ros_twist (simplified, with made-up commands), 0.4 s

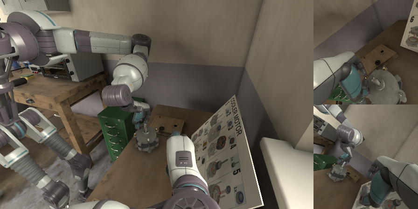R 771 -63 169, -9 56 -82, -14 81 57, 19, tips 24 31 133, 25 86 135, 8 54 93. L 562 167 76, 0 0 -100, -18 -98 0, 3, tips 25 -41 133, 27 -75 135, 9 -54 93. Base. Camera 811 -359 535, -27 82 -51, 96 28 -4

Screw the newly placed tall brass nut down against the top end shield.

right_twist: {linear: {x: 0.000, y: 0.000, z: 0.000}, angular: {x: 0.00, y: 0.00, z: 0.00}}
right_gripper: {position: 0.019}
right_thumb: {thumb_x: 0.000, thumb_y: 0.000, thumb_z: 0.000}
right_index: {index_x: 0.000, index_y: 0.000, index_z: 0.000}
right_middle: {middle_x: 0.000, middle_y: 0.000, middle_z: 0.000}
left_twist: {linear: {x: -0.004, y: 0.001, z: -0.002}, angular: {x: 0.00, y: 0.00, z: 0.01}}
left_gripper: {position: 0.000}
left_thumb: {thumb_x: -0.001, thumb_y: -0.009, thumb_z: 0.000}
left_index: {index_x: 0.000, index_y: 0.000, index_z: 0.000}
left_middle: {middle_x: 0.000, middle_y: 0.000, middle_z: 0.000}
cmd_vel: {linear: {x: 0.000, y: 0.000}, angular: {z: 0.000}}
